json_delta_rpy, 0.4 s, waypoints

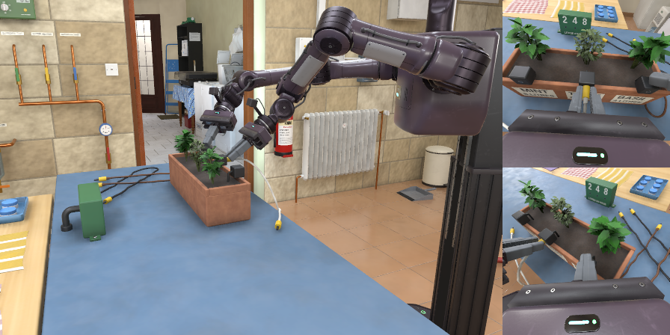R 726 -15 963, 27 73 -62, 94 -34 1, 0. L 633 84 944, 70 39 -60, 49 -87 0, 13. Base. Camera 469 1210 1222, 9 -96 -27, -100 -9 0

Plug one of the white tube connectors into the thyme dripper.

{"right": {"position": {"x": -2.0, "y": -1.1, "z": -14.6}, "rotation": {"roll": -1.3, "pitch": 1.2, "yaw": -0.1}}, "left": {"position": {"x": 0.1, "y": 0.1, "z": -0.7}, "rotation": {"roll": 0.0, "pitch": 0.1, "yaw": 0.2}, "grip": 0.31}, "base": {"forward": 0.2, "left": 0.0, "turn_left": 0.0}}
